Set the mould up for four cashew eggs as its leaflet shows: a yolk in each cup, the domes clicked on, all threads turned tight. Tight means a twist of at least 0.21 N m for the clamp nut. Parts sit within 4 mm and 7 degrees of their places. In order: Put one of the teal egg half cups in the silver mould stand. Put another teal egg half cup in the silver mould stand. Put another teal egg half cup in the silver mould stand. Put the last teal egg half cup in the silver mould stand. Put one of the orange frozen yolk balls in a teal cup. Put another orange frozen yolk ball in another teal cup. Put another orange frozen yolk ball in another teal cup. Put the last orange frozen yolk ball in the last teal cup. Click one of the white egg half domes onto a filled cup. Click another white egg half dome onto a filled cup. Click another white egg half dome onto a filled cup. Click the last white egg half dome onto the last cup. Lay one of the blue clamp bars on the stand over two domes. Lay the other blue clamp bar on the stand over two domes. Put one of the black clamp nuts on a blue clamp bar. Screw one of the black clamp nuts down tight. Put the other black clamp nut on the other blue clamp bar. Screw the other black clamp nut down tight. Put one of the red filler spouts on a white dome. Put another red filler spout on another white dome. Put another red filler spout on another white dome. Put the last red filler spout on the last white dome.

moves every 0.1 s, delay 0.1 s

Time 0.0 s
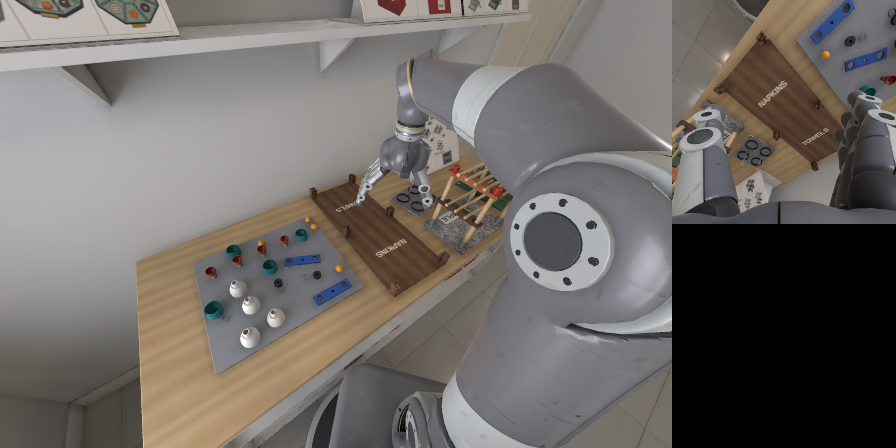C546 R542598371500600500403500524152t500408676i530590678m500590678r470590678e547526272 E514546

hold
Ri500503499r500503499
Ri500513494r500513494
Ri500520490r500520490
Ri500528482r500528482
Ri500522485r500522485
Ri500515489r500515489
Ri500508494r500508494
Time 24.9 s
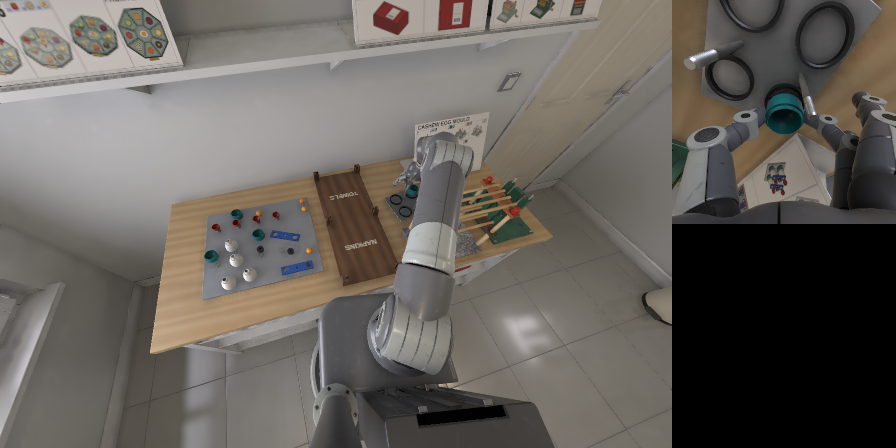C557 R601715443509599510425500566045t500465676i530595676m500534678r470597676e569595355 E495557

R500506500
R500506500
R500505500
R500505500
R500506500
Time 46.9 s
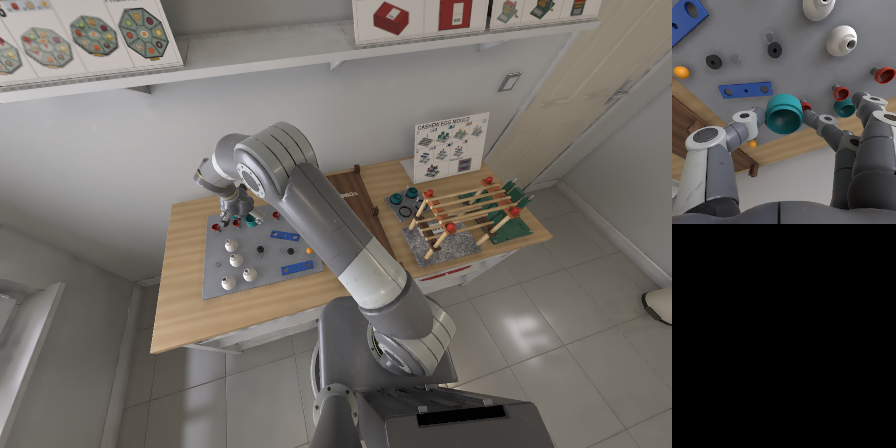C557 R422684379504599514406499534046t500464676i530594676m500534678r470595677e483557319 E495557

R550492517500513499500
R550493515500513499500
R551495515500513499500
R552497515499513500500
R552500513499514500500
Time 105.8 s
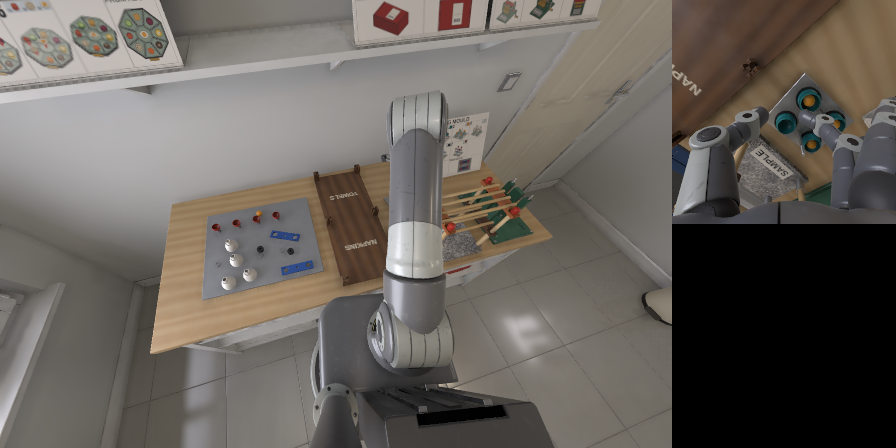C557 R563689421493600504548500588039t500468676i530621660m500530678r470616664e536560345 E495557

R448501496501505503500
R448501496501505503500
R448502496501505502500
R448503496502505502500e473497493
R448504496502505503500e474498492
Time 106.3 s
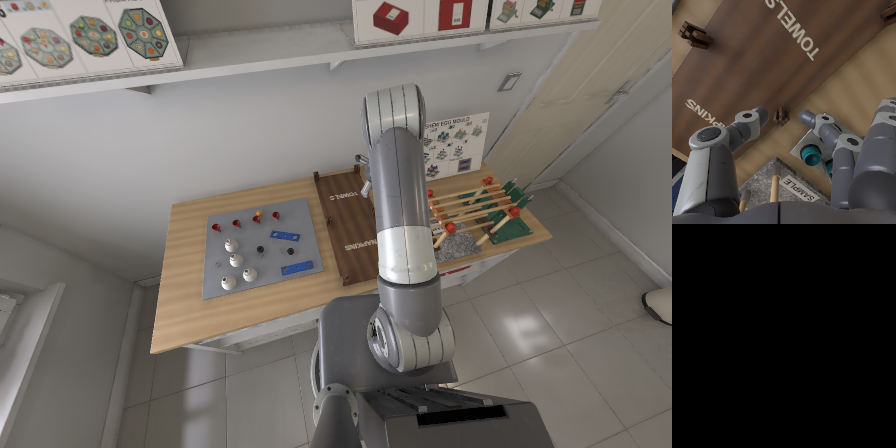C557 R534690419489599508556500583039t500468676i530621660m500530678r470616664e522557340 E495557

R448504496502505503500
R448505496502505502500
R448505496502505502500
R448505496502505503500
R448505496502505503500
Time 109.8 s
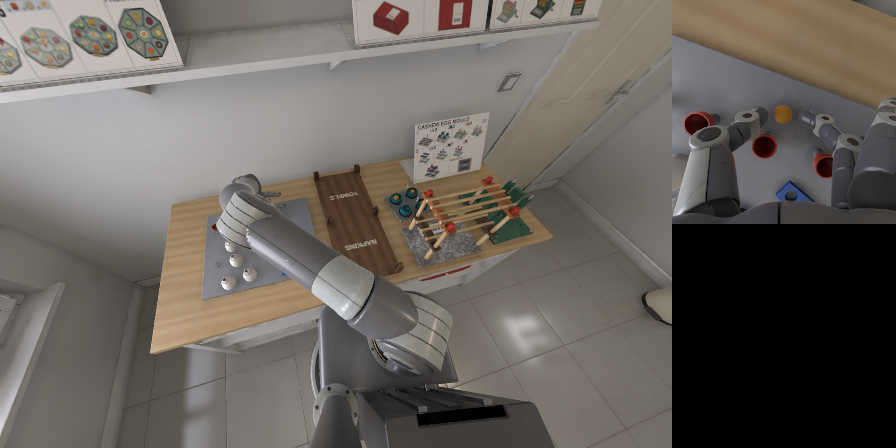C557 R408718410481593532586500551039t500468676i530621660m500530678r470616664e457598315 E495557

R501506500
hold
hold
hold
Rt500505500i500503497m500495500r500509493
hold
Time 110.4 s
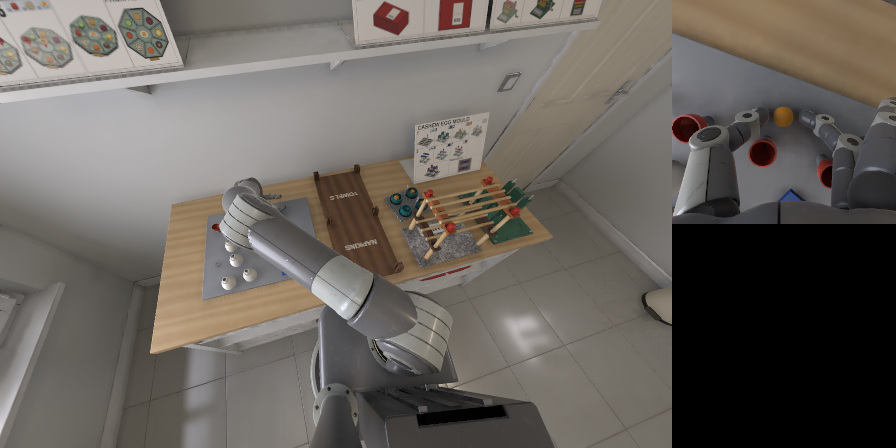C557 R408721410481593532586500551038t500468676i530621660m500530678r470617664e457599316 E495557

Rt500505500m500495500
Rt500505500m500495500
Rt500505500m500495500
Rt500505500m500495500
Rt500501500m500499500
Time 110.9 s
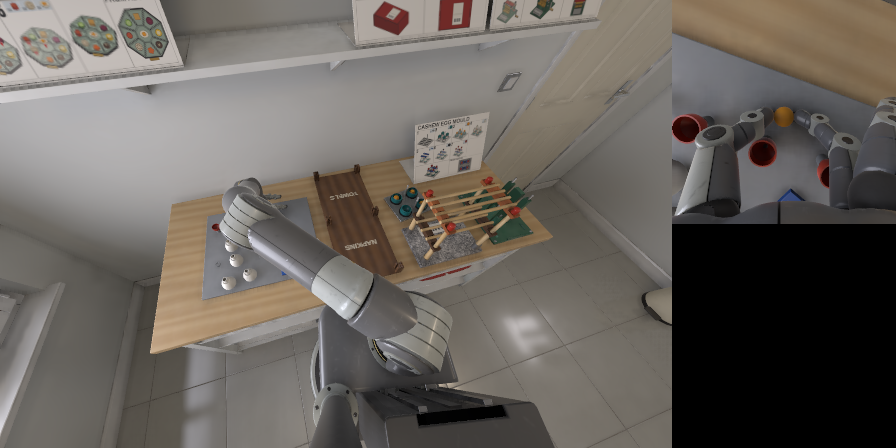C557 R408721410481593532586500551025t500475676i530620661m500523679r470623658e457599316 E495557

Rt500502499i500503497m500495498r500500499
Rt500505498i500499501m500490496r500496503
Ri500495504r500492507
R500496500t500506498i500493505r500492506
R500487500i500492506r500494504
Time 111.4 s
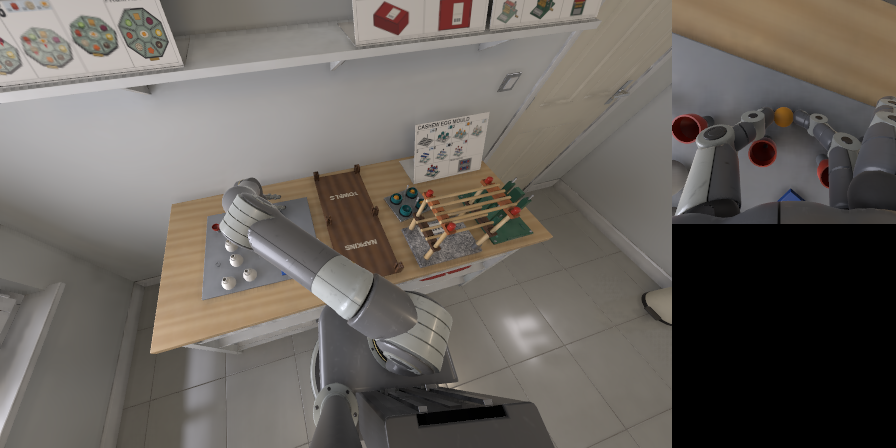C557 R408720410481593532586500551023t500475676i530615665m500522677r470615666e457598316 E495557

R506478500500498500500i500492505m500492498r500495504
R516471500500494500500i500492505r500493505
R530473501500490500500r500492505
R543481503499486500500i500493504r500496502
R550489502499483500500
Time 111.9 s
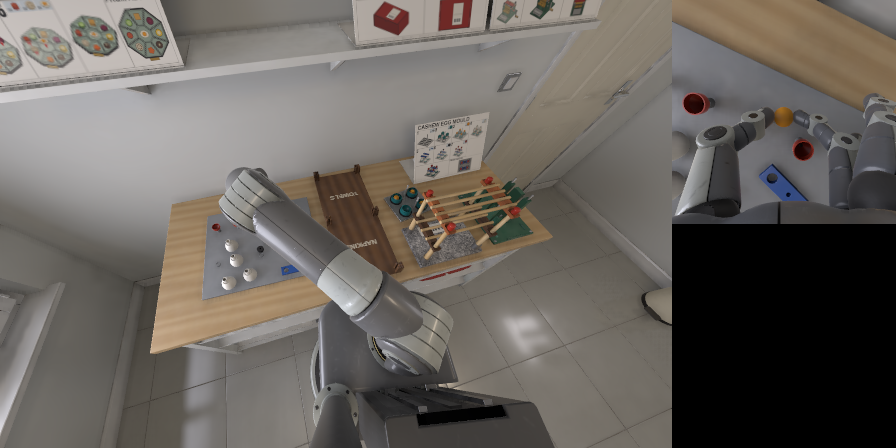C557 R421708411477593529577499564023t500476676i530605672m500522678r470604672e468580321 E495557

R552491502499482500500i500494503r500498501
R552491502499482500500i500496502r500495502
R552491502499482500500
R552492502499482500500i500496501r500496502
R552492503499482500500i500497501r500495502
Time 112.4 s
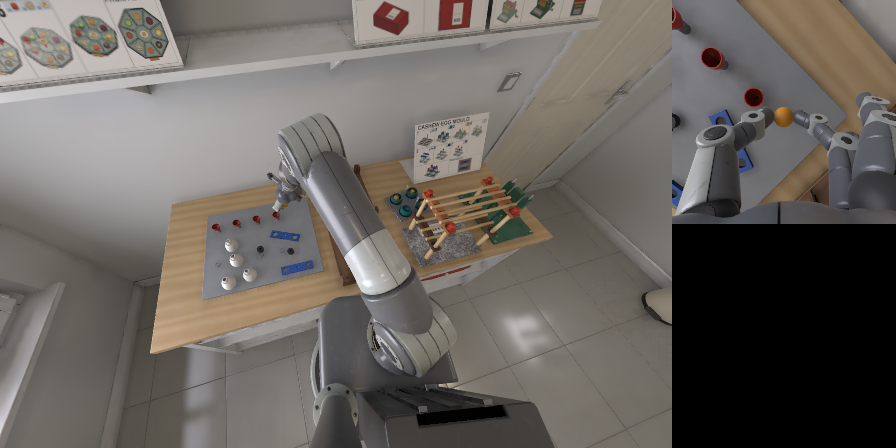C557 R449703411468593520551499586023t500476676i530598675m500522678r470600674e497565336 E495557

R552492502498482500500i500497501r500495502
R553492502498482500500
R553492503499482500500e540495510
R552492503499483500500e536497508
R552492502499483500500e535499508
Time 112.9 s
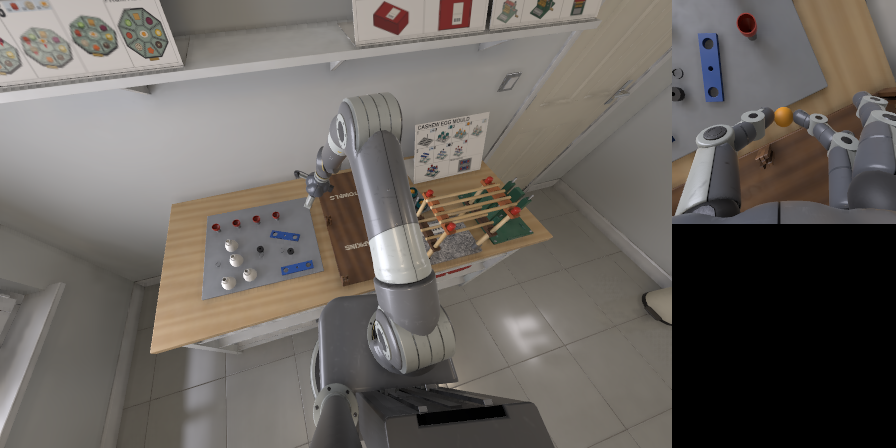C557 R477698412464593508518499598023t500476676i530596676m500522678r470595676e520560343 E495557

R552492503499482500500e534500507
R552492503499482500500e531502506
R552492503499482500500
R552492503499482500500
R552493502499483500500
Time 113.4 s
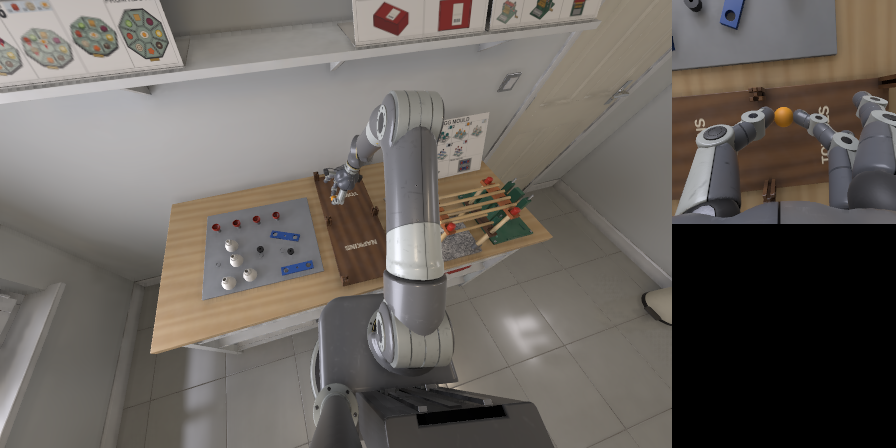C557 R506693413463593495483499599023t500476676i530595676m500522678r470595676e539561345 E495557

R552494502499483500500
R551494503499482499500
R551494503499482499500
R551495502500482499500
R552497502500482500500
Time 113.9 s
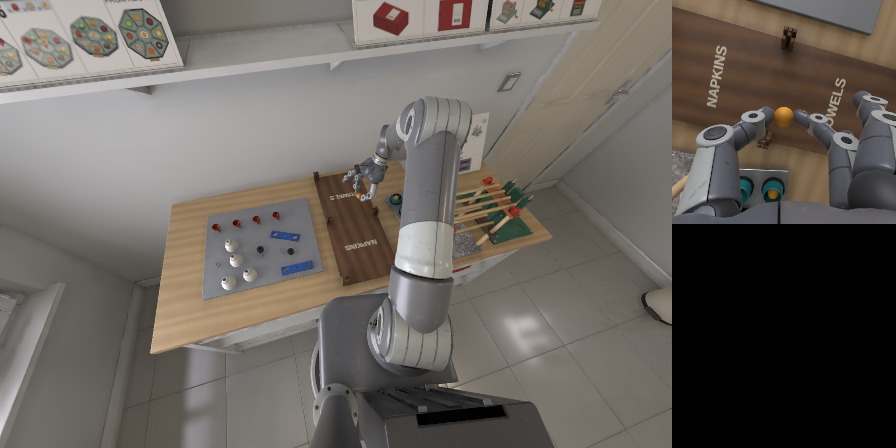C557 R535690413468593483451499587023t500476676i530595676m500522678r470595676e552566347 E495557

R551497502499482500500
R551499502499482499500
R551501503500482499500
R551503502500482500500
R551504502500482500500
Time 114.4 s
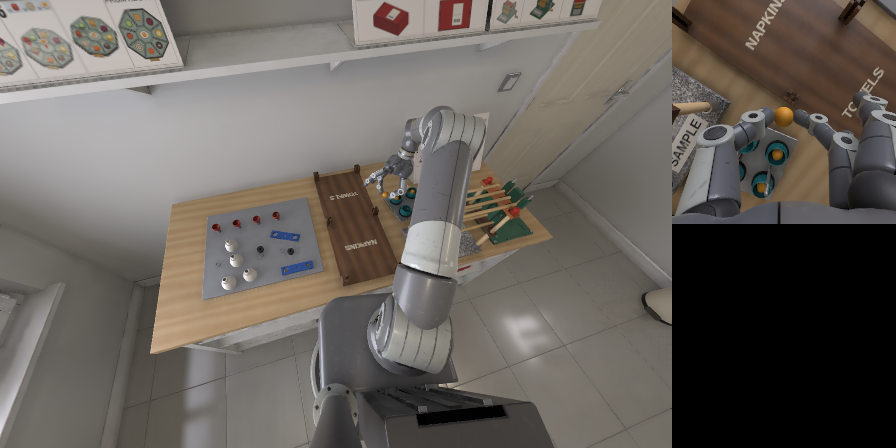C557 R564690414475593472424499565023t500476676i530595676m500522678r470595676e564576350 E495557

R549505502500483499500
R547506502500483499500
R539507501500486499500
R528509500500491499500
R515508500500494499500
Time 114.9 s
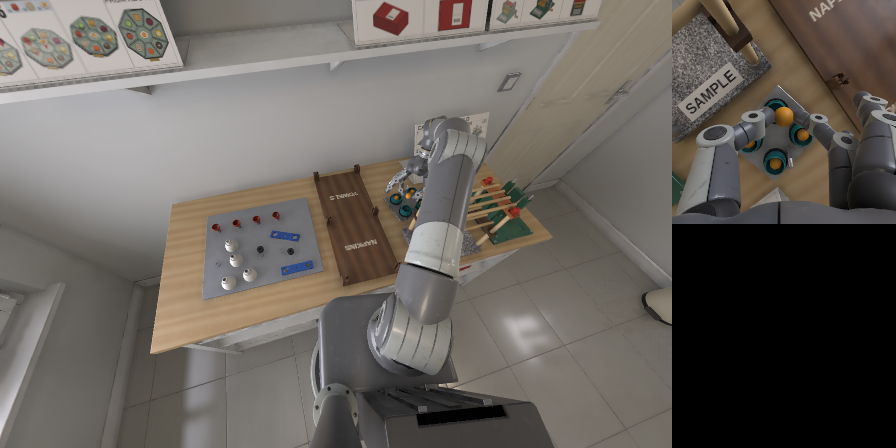C557 R587693415484593467409499541023t500476676i530595676m500522678r470595676e571588352 E495557

hold
R500501501
hold
R500500500
R500504500
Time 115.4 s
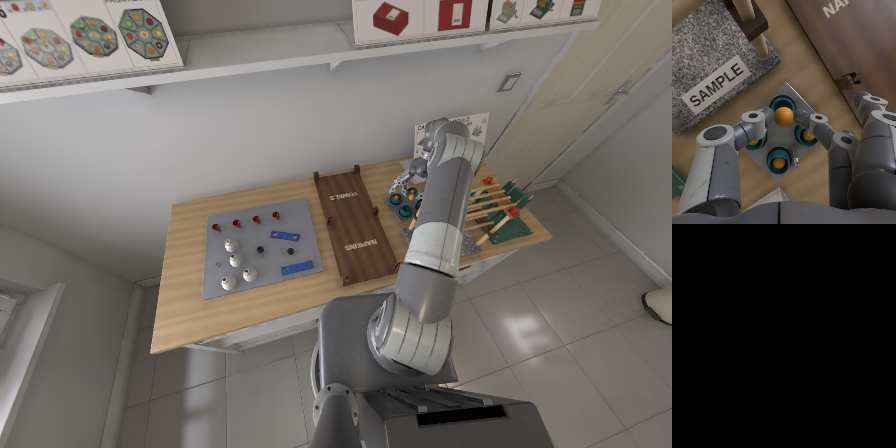C557 R589694415485593466408500539023t500476676i530595676m500522678r470595676e571589353 E495557

R500512500
R500522500
R500529500
R499530499
R499525499
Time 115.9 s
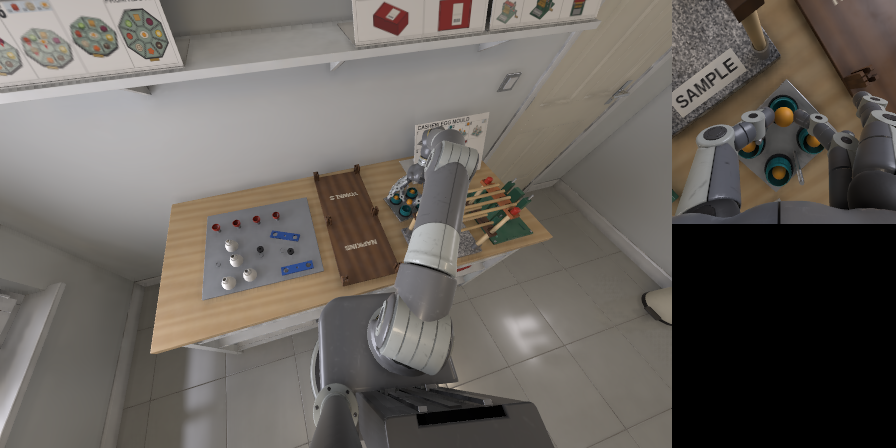C557 R589707415485593466408500539023t500476676i530595676m500522678r470595676e572597354 E495557

R500518500
R500512501
R500507500
hold
hold
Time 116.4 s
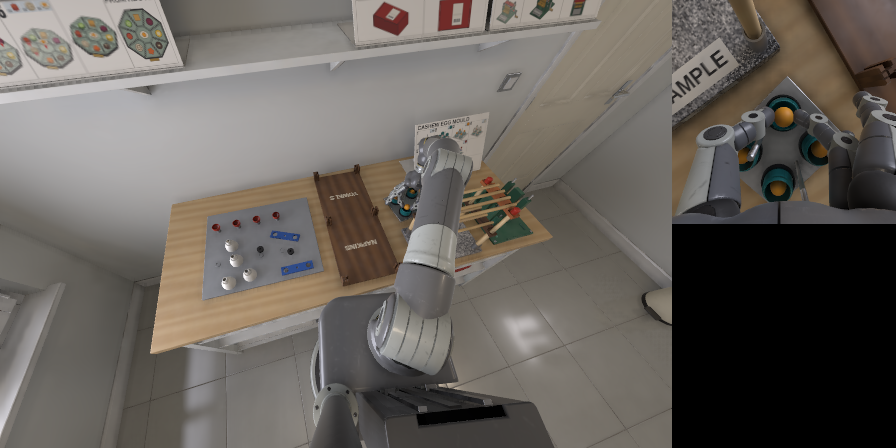C557 R589713415485593466408500539023t500476676i530595676m500522678r470595676e572602355 E495557

hold
hold
Rt500503499m500496499
R500499500t500501500m500499500
R500498500t500498500m500501500
R500496500t500497500m500503500
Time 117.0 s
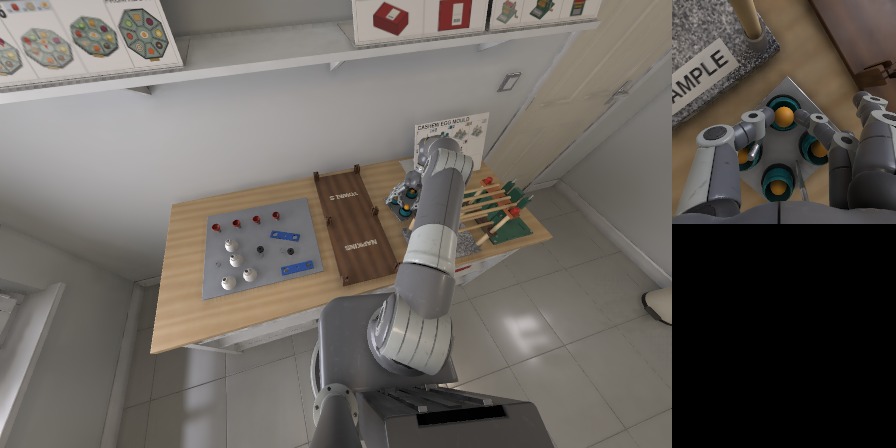C557 R589712415485593466408500539025t500475676i530595676m500523678r470595676e572601355 E495557

R499489500t500496500m500504500
R496481498t500493500i500508496m500507500r500509496
R484477494501501500500i500518490r500519490
R469477490501502500500t500496500i500520488r500520489
R457482486502502499500i500518488r500516489
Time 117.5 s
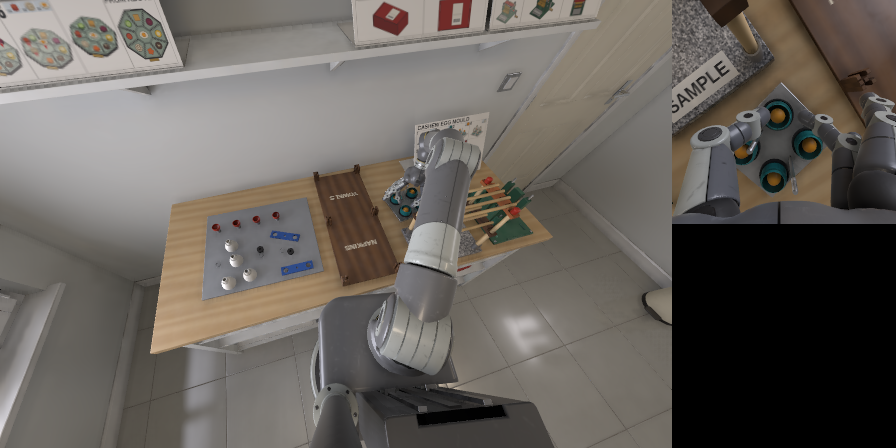C557 R581703413485593468409499540039t500468676i530610668m500530678r470611668e569588353 E495557

R450488484502502499500i500513490r500511491
R449491483502502499500i500509493r500505496
R449491483503503499500e476467490
R449490483503503500500i500503497e475470490
R448490483502502500500r500505496e476473489
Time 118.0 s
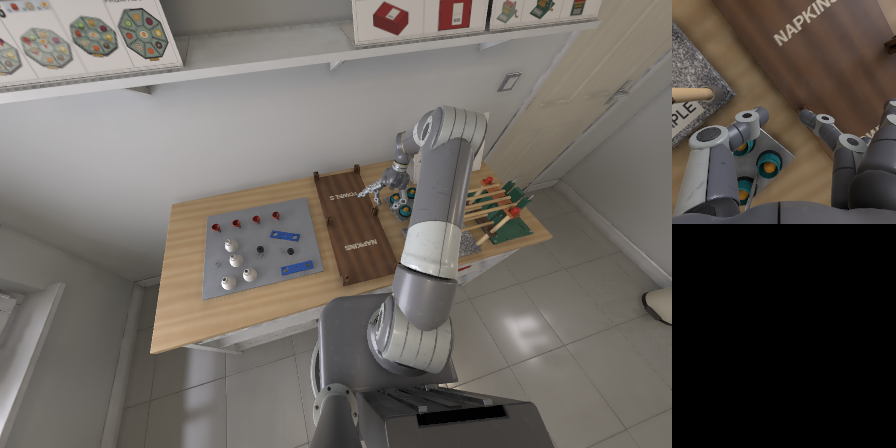C557 R553697404486595474411499545040t500468676i530624658m500531678r470620661e557567347 E495557

R449491484502502499500i500501499r500505496
R449491484503502499500
R448491483503502500500
R449491482503503500500
R450493482502503499500
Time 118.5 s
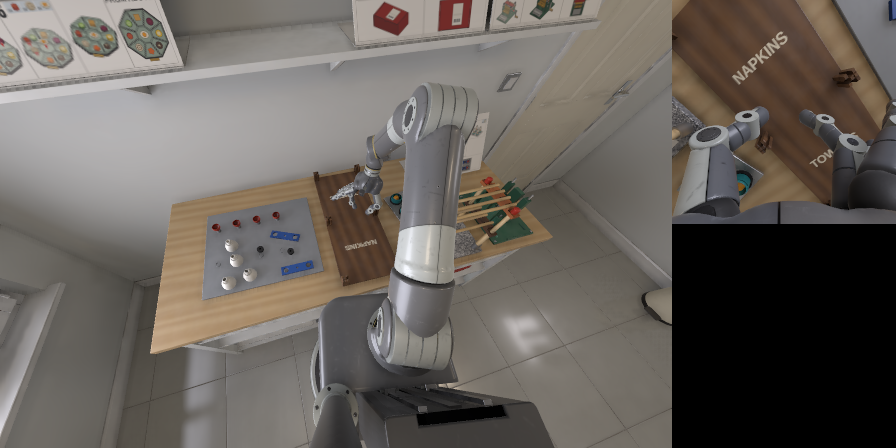C557 R524692394486597480413498549040t500468676i530625657m500531678r470624657e544554340 E495557

R449494481502502499500
R449495479503502499500
R450495478503502499500
R450496477503502499500
R451497477502502499500
